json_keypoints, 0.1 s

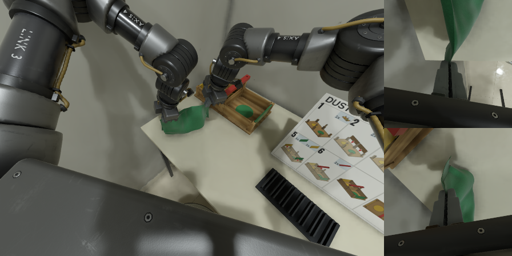R 573 68 140, 14 24 -96, -79 -56 -25, 2. L 446 221 141, 10 32 -94, -79 -55 -27, 2. Head 15 55. Camera 120 19 593, 56 15 -82, 26 -97 0
{"right": {"points": [556.4, 39.5, 255.9, 581.8, 74.1, 143.2, 564.3, 61.7, 137.7]}, "left": {"points": [434.2, 183.2, 254.3, 437.1, 215.0, 138.1, 454.6, 227.2, 144.0]}, "head": [0.258, 0.958]}

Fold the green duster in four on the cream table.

{"right": {"points": [580.9, 54.5, 255.7, 603.7, 94.5, 144.4, 589.7, 81.4, 138.7]}, "left": {"points": [434.8, 184.8, 254.3, 436.2, 220.3, 139.2, 450.3, 233.2, 145.1]}}
